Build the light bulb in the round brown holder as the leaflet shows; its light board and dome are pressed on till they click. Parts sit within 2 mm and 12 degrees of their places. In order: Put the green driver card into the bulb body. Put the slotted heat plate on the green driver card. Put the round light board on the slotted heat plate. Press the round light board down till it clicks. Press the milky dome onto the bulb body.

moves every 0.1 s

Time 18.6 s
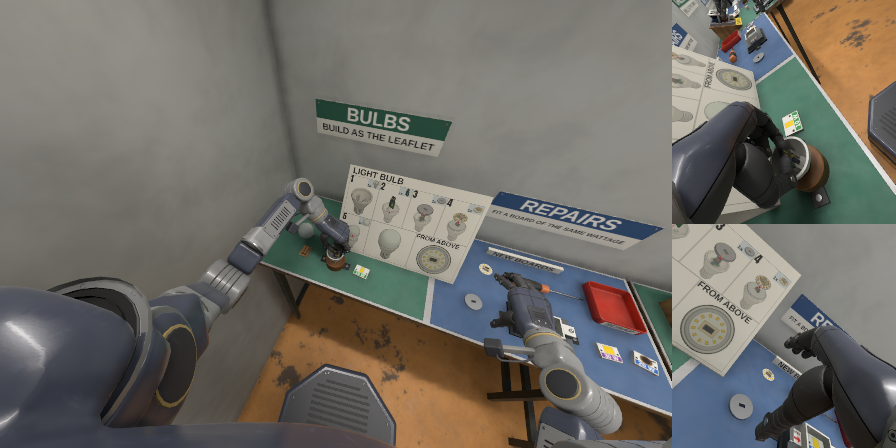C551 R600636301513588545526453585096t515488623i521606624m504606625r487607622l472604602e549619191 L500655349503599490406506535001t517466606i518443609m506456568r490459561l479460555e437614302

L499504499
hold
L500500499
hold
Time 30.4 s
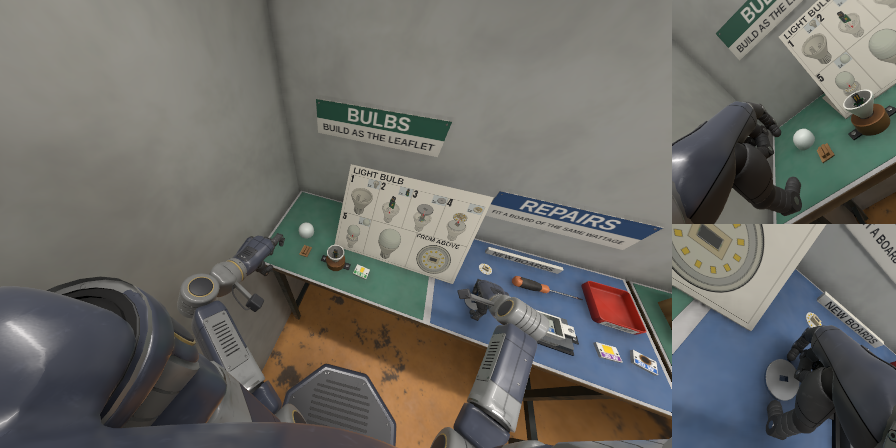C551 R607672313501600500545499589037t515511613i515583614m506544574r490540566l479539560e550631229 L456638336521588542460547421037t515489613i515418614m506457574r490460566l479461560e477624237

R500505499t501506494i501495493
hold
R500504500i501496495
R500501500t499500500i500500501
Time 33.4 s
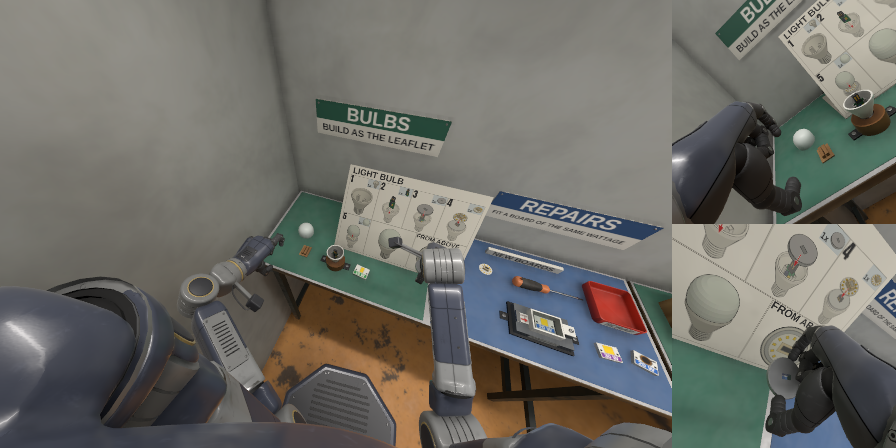C551 R560644329500600500557500582030t516516607i516579608m506544569r490541561l478541555e549631237 L456638336521588542460547421037t515489613i515418614m506457574r490460566l479461560e477624237

R449500516501503501500e486497518
R450500516501503500500
R450500515500503500500
R450500515500503500500
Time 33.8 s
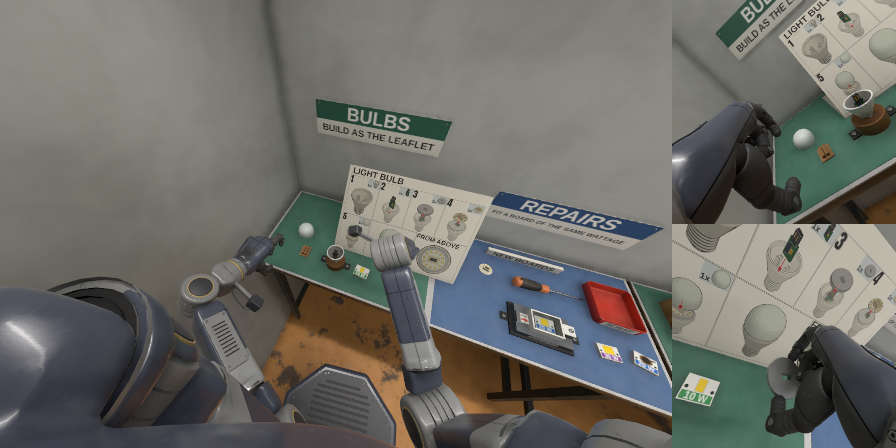C551 R541644335500600500560500580030t516516607i516579608m506544569r490541561l478541555e542629246 L456638336521588542460547421037t515489613i515418614m506457574r490460566l479461560e477624237

R450500516500503501500
R450500516500503501500
R450499516500503500500
R452500515500503500500
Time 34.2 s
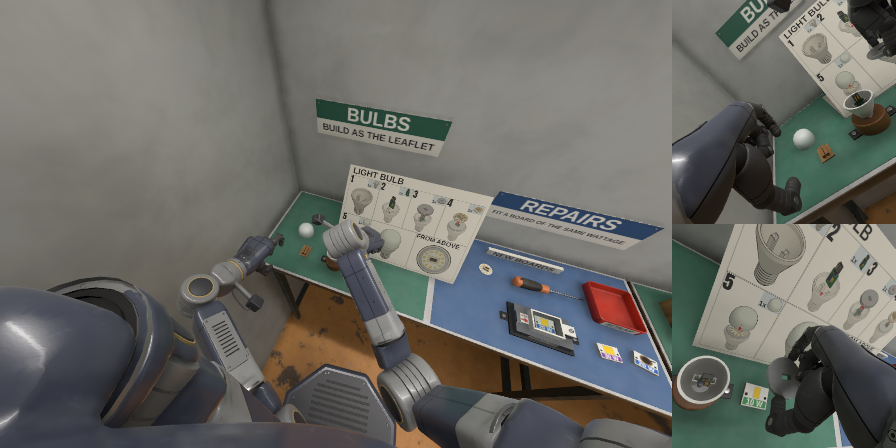C551 R516644343500600500565500576030t516516607i516579608m506544569r490541561l478541555e532624256 L456638336521588542460547421037t515489613i515418614m506457574r490460566l479461560e477624236

R455500514500502500500
R461500512501502500500
R468500509501502501500
R481506505
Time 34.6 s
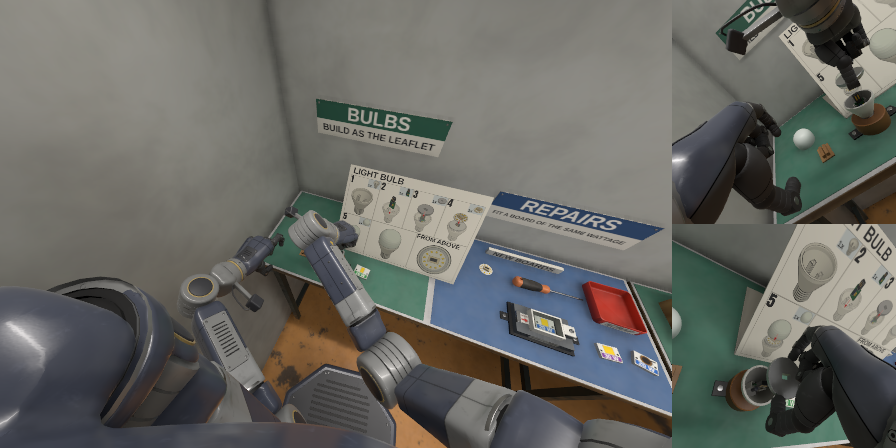C551 R500645348500600500567500574030t516516607i516579608m506544569r490541561l478541555e523617264 L456638336521588542460547421037t515489613i515418614m506457574r490460566l479461560e477624236

R492511502500501500500
R499508500
R500502499
hold
hold
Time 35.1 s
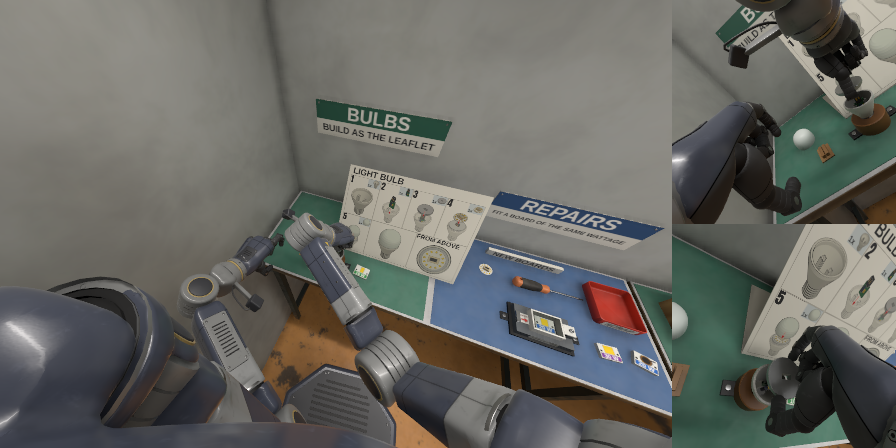C551 R499648349500600500568500574030t516516607i516579608m506544569r490541561l478541555e522616264 L456638336521588542460547421037t515489613i515418614m506457574r490460566l479461560e477624236

R501499499
hold
R502499499
R503499499
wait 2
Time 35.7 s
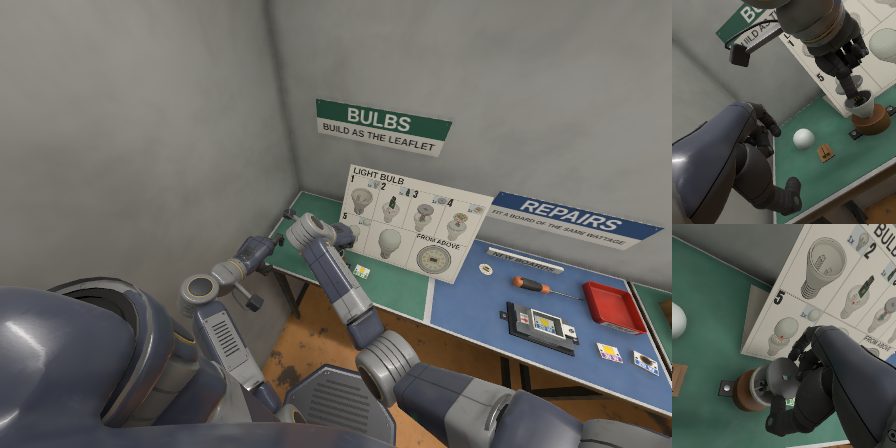C551 R499648349500600500568500574030t516516607i516579608m506544569r490541561l478541555e522617264 L456638336521588542460547421037t515489613i515418614m506457574r490460566l479461560e477624236

hold
R500506498502501499500
R499512497503501498500
R499512497
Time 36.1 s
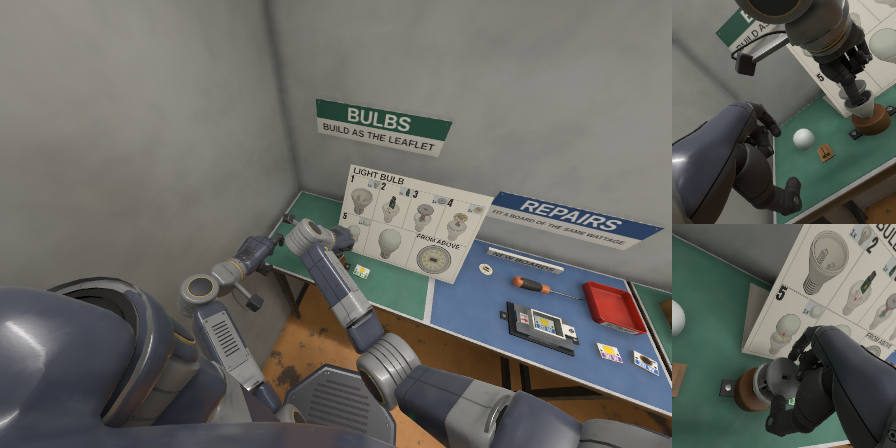C551 R499652348502600502568497573030t516516607i516579608m506544569r490541561l478541555e523617263 L456638336521588542460547421037t515489613i515418614m506457574r490460566l479461560e477624236

R500508499
R500506499
R500506499
R500505499
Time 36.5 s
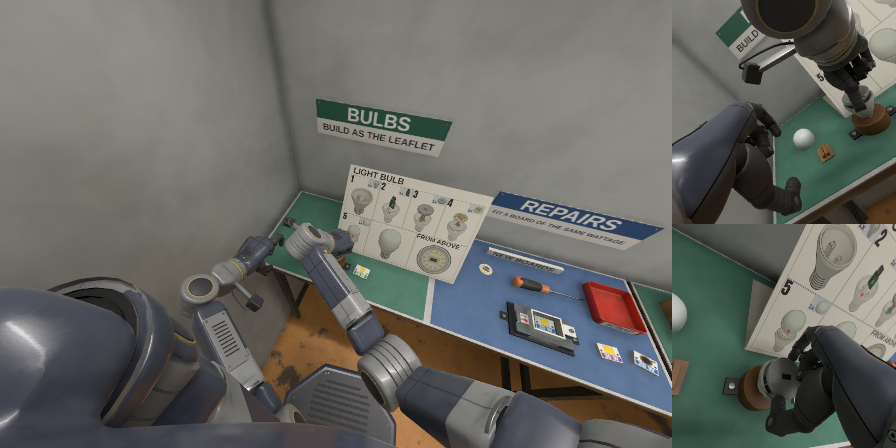C551 R499655349502600503568497573030t516516607i516579608m506544569r490541561l478541555e523618263 L456638336521588542460547421037t515489613i515418614m506457574r490460566l479461560e477624236

R501503499
R501502499
R501502499
hold
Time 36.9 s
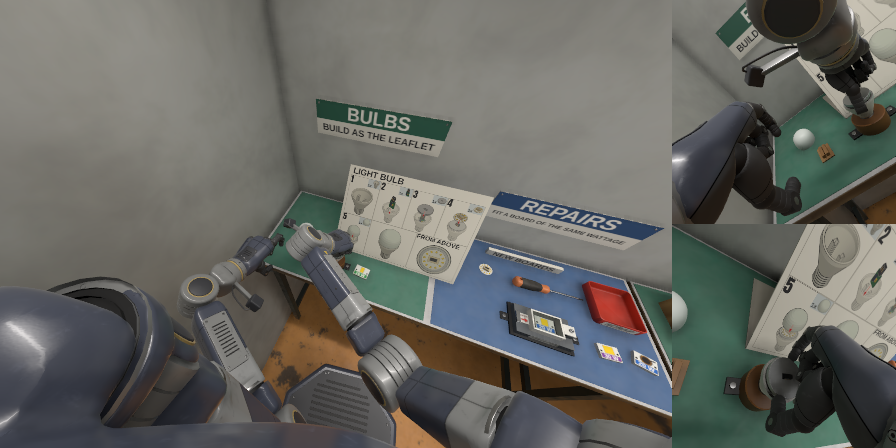C551 R499656349502600503568497573030t516516607i516579608m506544569r490541561l478541555e524618263 L456638336521588542460547421037t515489613i515418614m506457574r490460566l479461560e477624237

hold
Rt500501500i500498499
R501500499t500499500i500499500
Rt500498500i500501502
Rt499497502i499503505
R500500498
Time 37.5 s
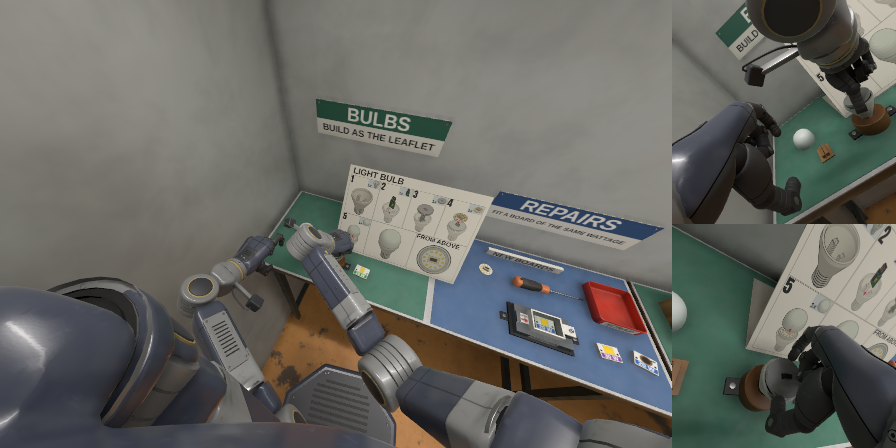C551 R499656349502600503568497573032t516515607i515581611m506544569r490541561l478541555e524618263 L456638336521588542460547421037t515489613i515418614m506457574r490460566l479461560e477624237

R500500498i500501501
R500500498t500498501i500499498
R500499499t500497501
R500498499
R501496499t500498502m500500502r500500502l500500501
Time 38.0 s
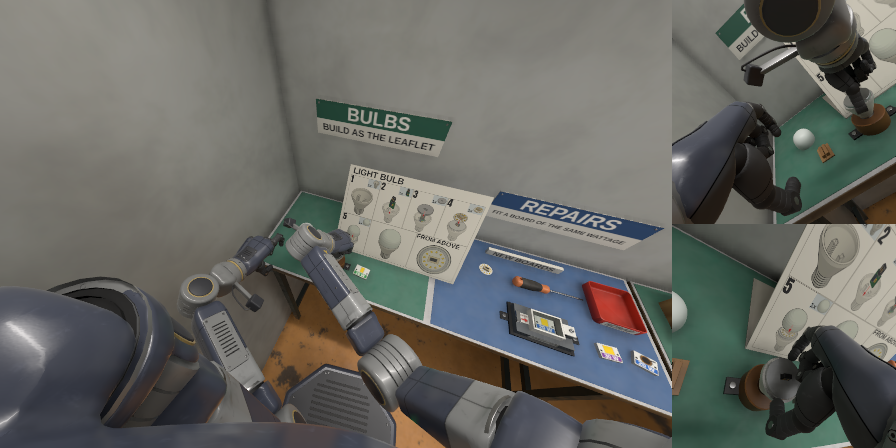C551 R499655349502600502568497573035t515513609i515581611m506544569r490541561l478541555e523618263 L456638336521588542460547421037t515489613i515418614m506457574r490460566l479461560e477624236

R501495499t500500501m500500504l500500502
R500494499m500500504r500500502
R500491499m500500503r500500502l500500502
R500487499m500500502r500500502
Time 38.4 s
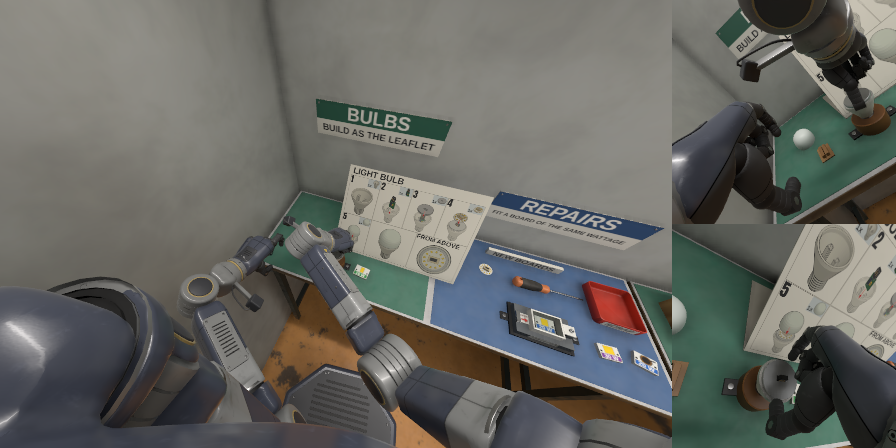C551 R499653349502600502568497573035t515513610i515581610m506544573r490541563l478540557e523618263 L456638336521588542460547421037t515489613i515418614m506457574r490460566l479461560e477624237

R500484499r500500502
R501481499l501500501
R509483496500499500500r500499501
R524489492500498500500r500499501l501499501e510510490
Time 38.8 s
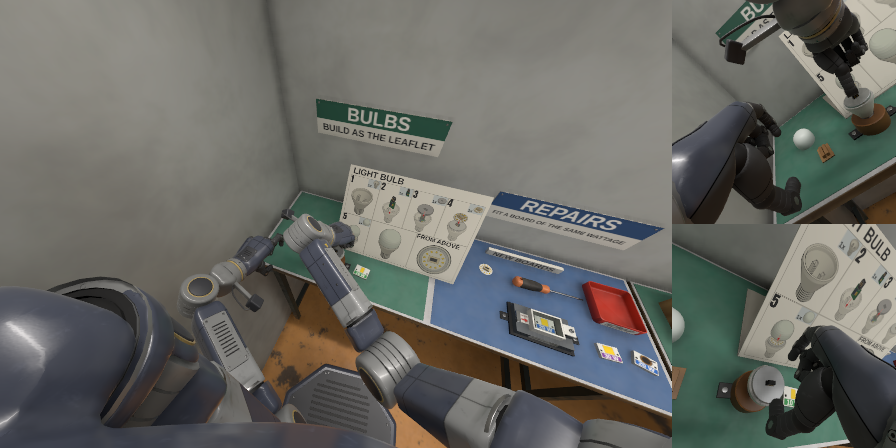C551 R500646348502600503568497573035t515513610i515581610m506544574r490541565l478540558e523617264 L456638336521588542460547421037t515489613i515418614m506457574r490460566l479461560e477624236

R538496487500496500500e518516483
R547499485499495500500
R551500484499495500500l500499501
R552499484500495500500
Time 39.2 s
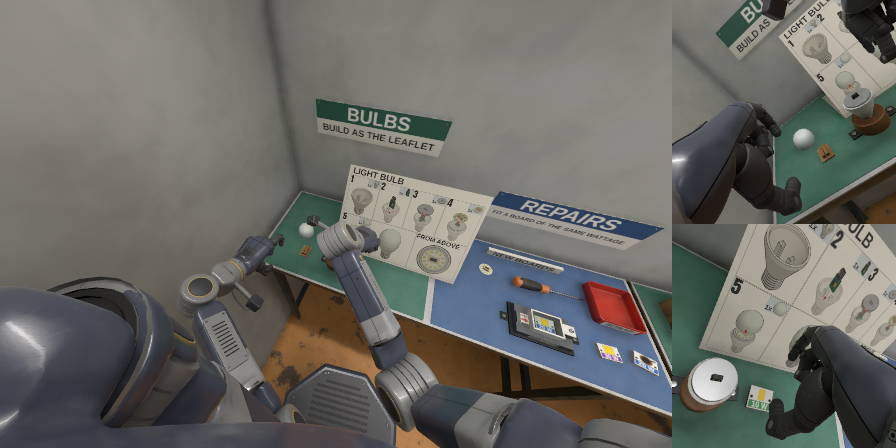C551 R519645342502600502563497578035t515513610i515581610m506544574r490540566l479539559e533625255 L456638336521588542460547421037t515489613i515418614m506457574r490460566l479461560e477624237

R552499484500495500500
R551500484500495500500
R551500484500495500500
R551500483500495500500
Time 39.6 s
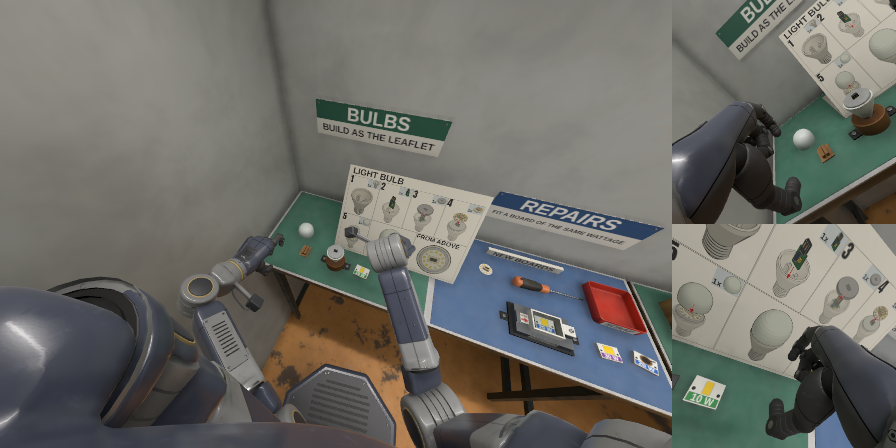C551 R541644336501600502556497583035t515513610i515581610m506544574r490540566l479539560e543629245 L456638336521588542460547421037t515489613i515418614m506457574r490460566l479461560e477624237

R551500484500495500500
R550499484500496500500
R550499484499496500500
R550500484499495499500
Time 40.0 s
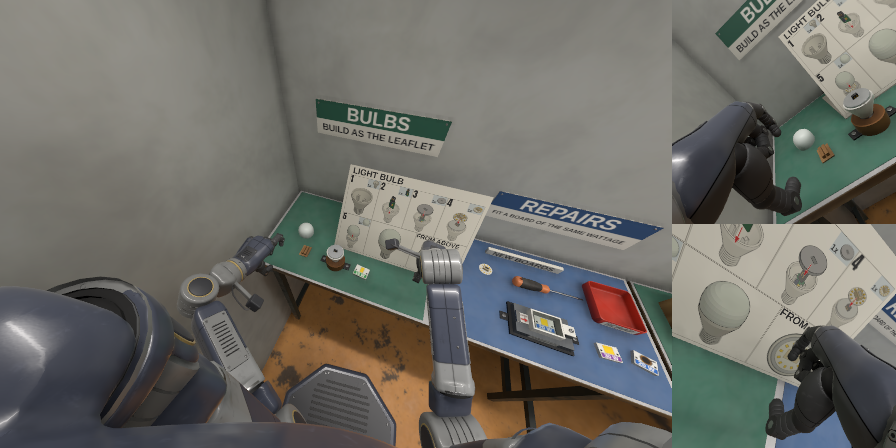C551 R563644329501600502550498586035t515513610i515581610m506544574r490540566l479539560e549631237 L456638336521588542460547421037t515489613i515418614m506457574r490460566l479461560e476624237

R551500484500495499500
R551499484500495500500
R550499484500495500500
R550500484500495500500
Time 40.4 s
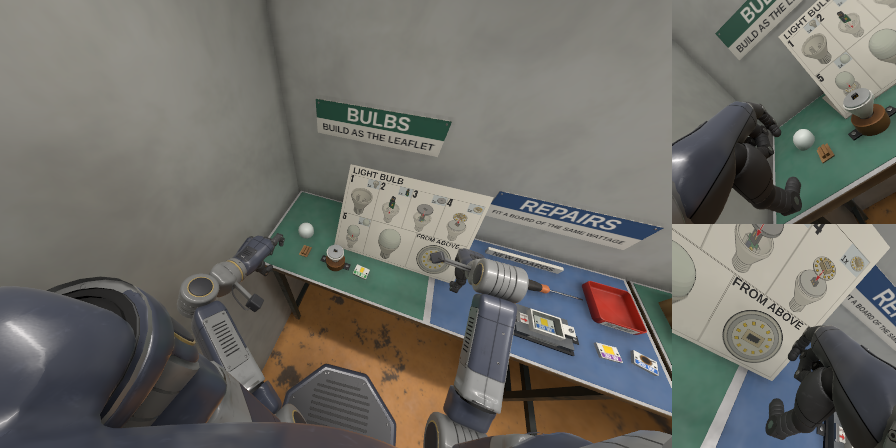C551 R585644322501600501544498590035t515513610i515581610m506544574r490540566l479539560e549631235 L456638336521588542460547421037t515489613i515418614m506457574r490460566l479461560e476624237

R551500486500494500500
R551500490500494500500
R550502499500494499500
R548504512499494499500e511489550
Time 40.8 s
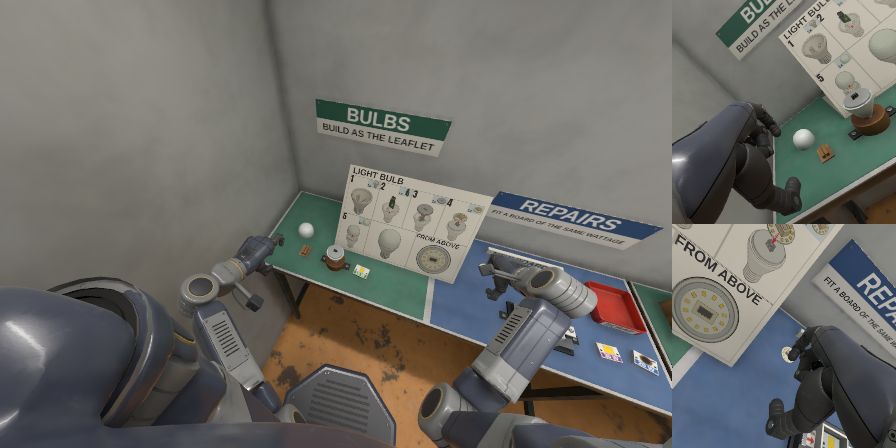C551 R608645319500600502536498593035t515513610i515581610m506544574r490540566l479539560e551630247 L456638336521588542460547421037t515489613i515418614m506457574r490460566l479461560e476624237

R542505525499494500500e515484553
R534505536500494500500
R528509540500495499500
R523514539500495499500
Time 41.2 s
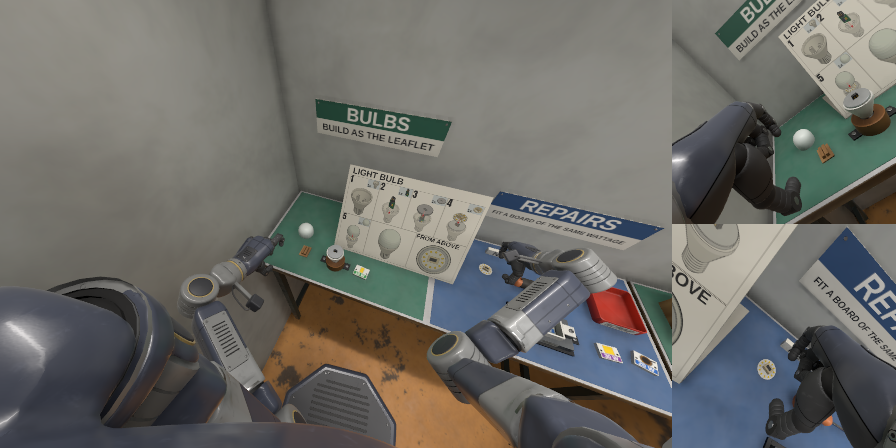C551 R624648332499600501528500596035t515513610i515581610m506544574r490540566l479539560e559622267 L456639336521588542460547421037t515489613i515418614m506457574r490460566l479461560e476624236

R516521529500495499500
R508527515500496499500
R502528505500497499500
R498523501500498499500
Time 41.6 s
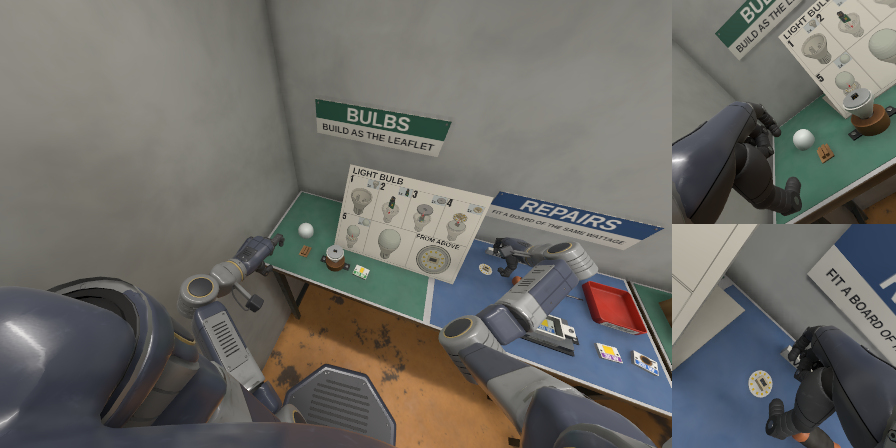C551 R629659341499600500521500598035t515513610i515581610m506544574r490540566l479539560e564619272 L456638336521588542460547421037t515489613i515418614m506457574r490460566l479461560e476624236

R498515499
hold
R499501499
hold
hold
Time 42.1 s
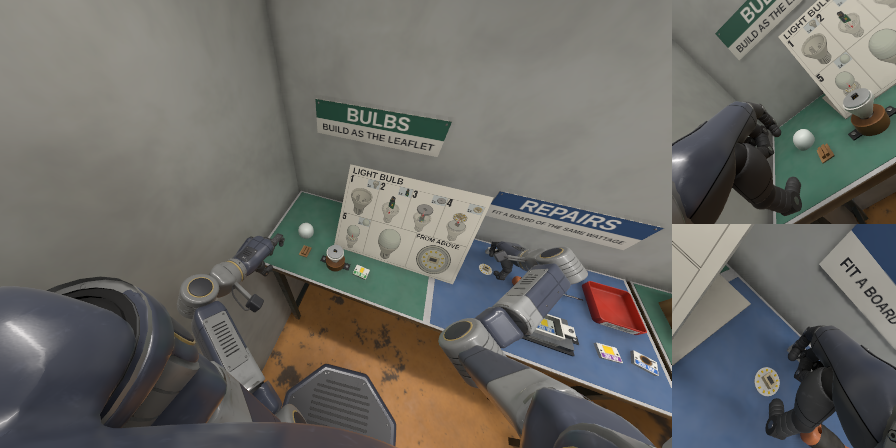C551 R629663341500600500521500598035t515513610i515581610m506544574r490540566l479539560e564619271 L456638336521588542460547421037t515489613i515418614m506457574r490460566l479461560e476624236

hold
hold
R498499499
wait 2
R499499500
hold
R499501500
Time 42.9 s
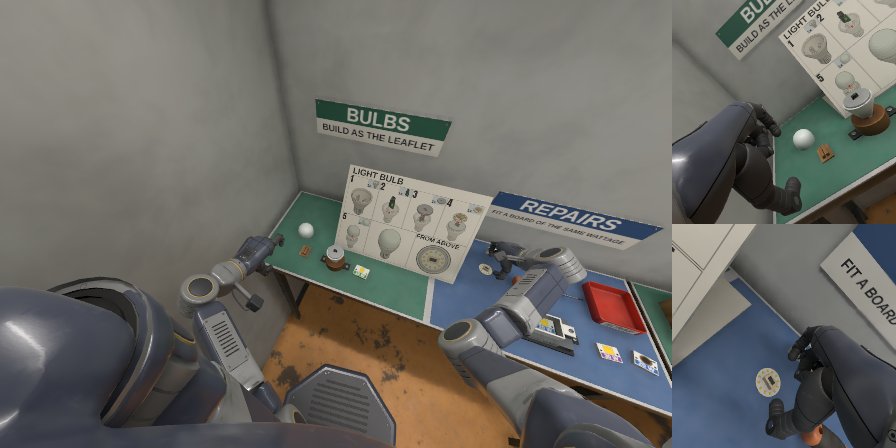C551 R628663341500600500521500598035t515513610i515581610m506544574r490540566l479539560e564619270 L456638336521588542460547421037t515489613i515418614m506457574r490460566l479461560e476624236

R499510501
R500520503500499500500
R500521502
R500516500
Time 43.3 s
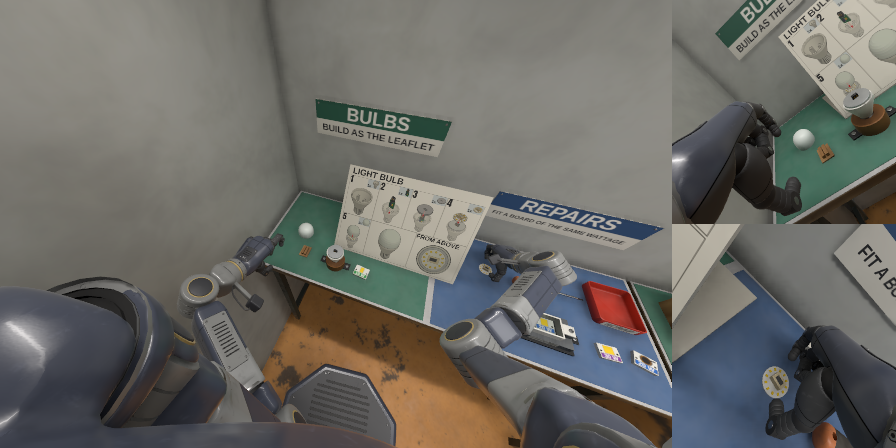C551 R628670342500600500520500598035t515513610i515581610m506544574r490540566l479539560e565619270 L456638336521588542460547421037t515489613i515418614m506457574r490460566l479461560e476624236

R499511499
R499506499
R499504499
R499503499
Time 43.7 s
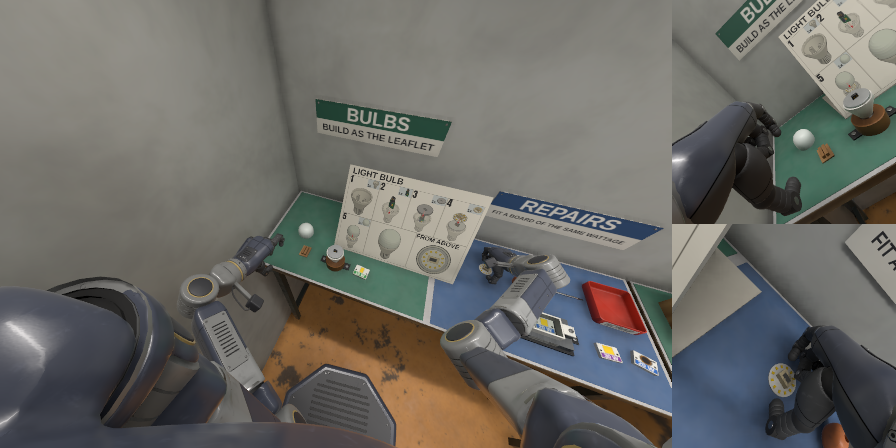C551 R628673342500600500520500598035t515513610i515581610m506544574r490540566l479539560e565620270 L456638336521588542460547421037t515489613i515418614m506457574r490460566l479461560e476624237

Ri500500501
hold
R500503499500500500500
Rt500501501i500500501
R499503499t501505497i501496497
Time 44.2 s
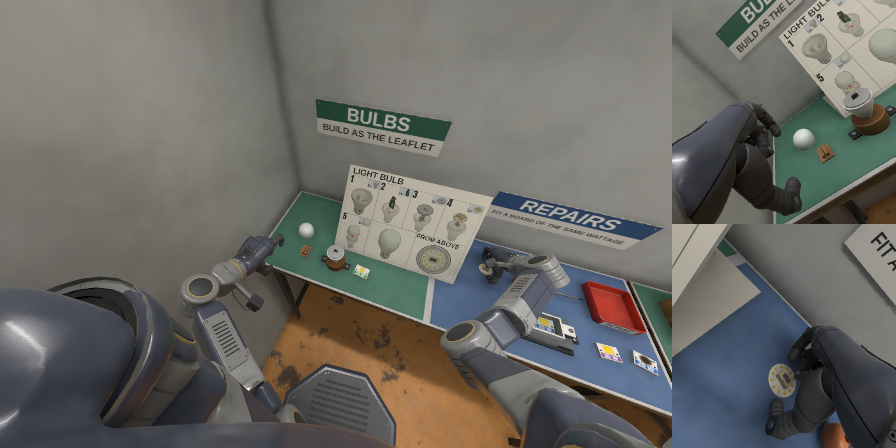C551 R629673342500600501520499598034t515513610i515580611m506544574r490540566l479539560e565620270 L456639336521588542460547421037t515489613i515418614m506457574r490460566l479461560e477624237

Ri501495497
Rt501505498
Rt501505499i501496499
Rt501505500i501495500
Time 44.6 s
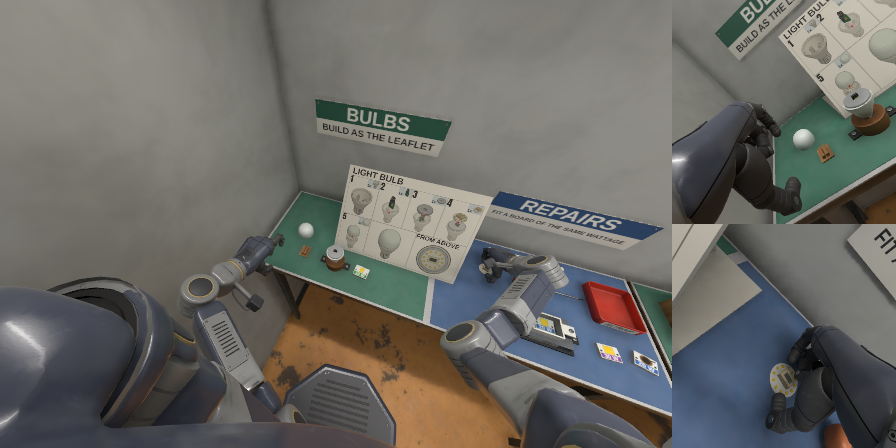C551 R628674342500600500520500598024t516520607i517574607m506544574r490540566l479539560e565620270 L456638336521588542460547421037t515489613i515418614m506457574r490460566l479461560e476624236

Ri500495500
Rt500502500i500495501
Rt500499499i500499499l500500499
R500500499t499501499i500498499m500500497r500500498l501501498
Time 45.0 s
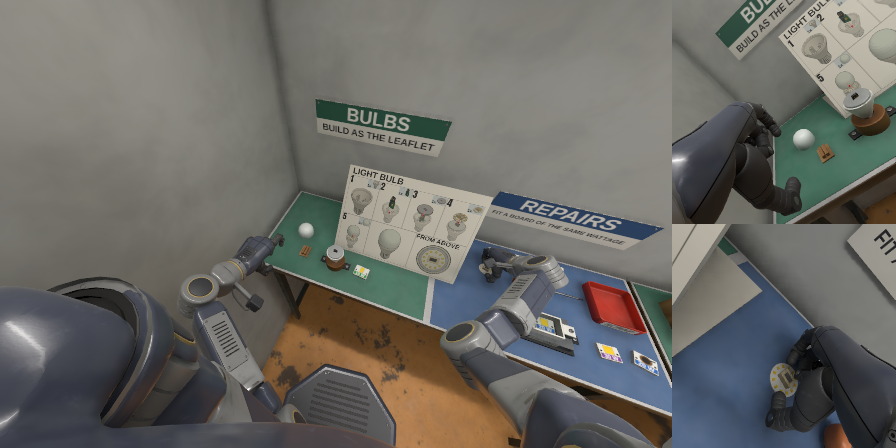C551 R628674342500600500520500598023t517520607i517572608m506544574r490540566l479539560e565620270 L456638336521588542460547421037t515489613i515418614m506457574r490460566l479461560e477624236

Rr500500497l501500497
Rt500504499i500497499m500500497r500500497l501500497
Rm500500497r500500497
Rm500500497r500500497l500501498
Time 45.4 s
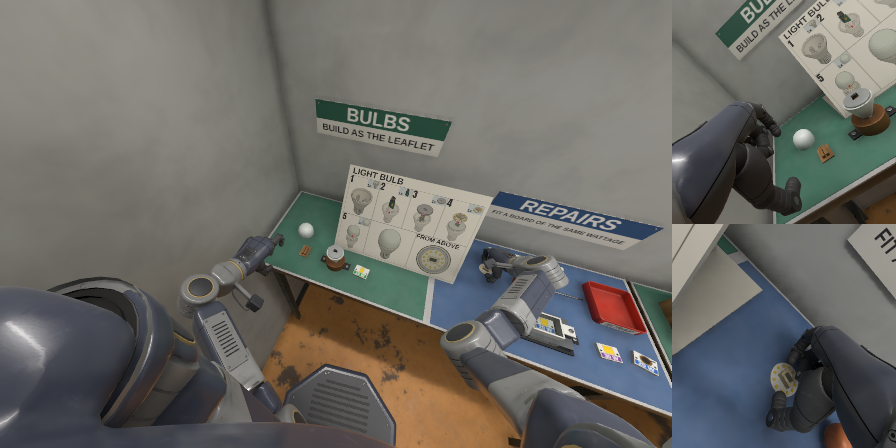C551 R628674342500600500520500598023t516520607i517572607m506544569r490540562l479539556e565620270 L456638336521588542460547421037t515489613i515418614m506457574r490460566l479461560e476624237

Rt500503499m500500497r500501498
Rm500500497r500501498l500501498
hold
hold
R499496499
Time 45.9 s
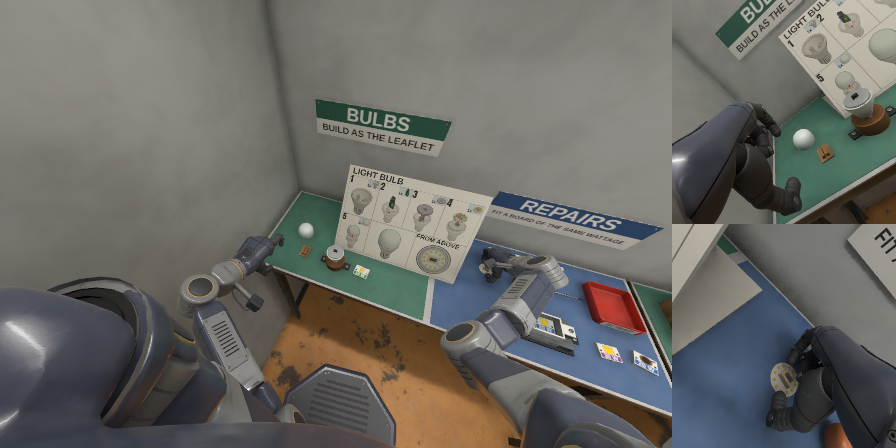C551 R628674342500600500520500598023t516520607i517572607m506544566r490541560l479540554e565620270 L456638336521588542460547421037t515489613i515418614m506457574r490460566l479461560e476624236

R499492499r499501499
R499490499
R499489500
R499485500
